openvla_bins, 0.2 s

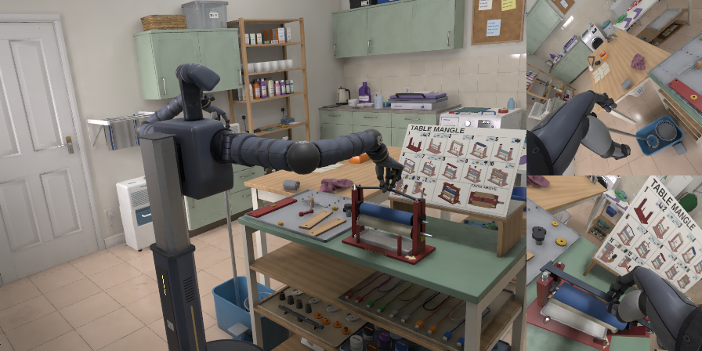R 436 44 1511, 8 96 27, 77 -23 59, 7, tips 15 35 124, 23 57 125, 6 58 125, -10 43 56, -22 42 51. L -215 -225 2097, 8 96 27, -74 24 -63, 75, tips 15 -2 125, 24 -92 125, 6 -92 126, -10 -40 66, -21 -40 59. Base. Camera 701, -8 -96 -26

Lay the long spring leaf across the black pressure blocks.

129 131 129 128 129 126 0 128 128 128 128 128 128 128 128 128 128 128 128 128 128 128 128 128 128 128 128 128 200 128 128 128 128 128 128 128 128 128 128 128 128 128 128 128 128 128 128
